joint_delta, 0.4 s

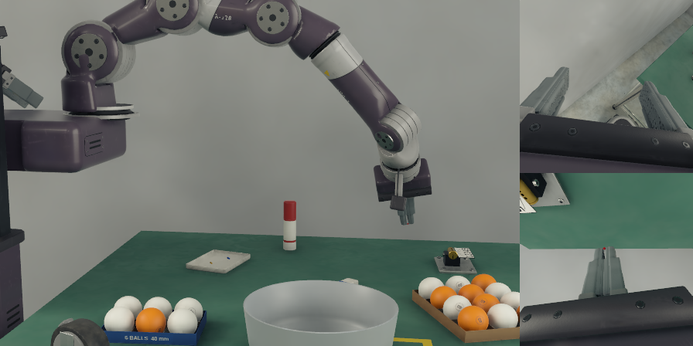R joints 85 61 24 53 56 45 -133, 234 -721 79, 60 -12 -79, -4 98 -18, 2. L joints 15 -8 34 138 100 47 24, 352 98 282, 50 -62 -61, -75 -66 5, 94. Torso joints 759. Base. Camera -1092 -669 365, 97 17 -16, 17 -99 0

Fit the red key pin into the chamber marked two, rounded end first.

R465556408426208543510503 L501500500500499500500500 B500500500
